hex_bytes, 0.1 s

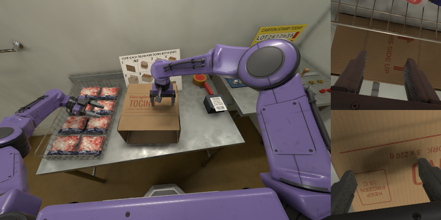R -14 520 422, -1 100 0, -100 -1 -1, 93. L -377 595 420, 83 56 0, 0 0 100, 57. Base. Head -4 54. Camera 733, 0 81 59, 100 0 0

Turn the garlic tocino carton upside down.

82C6C780970987E8A01A37BB7E883780D7B969964B800800800800800
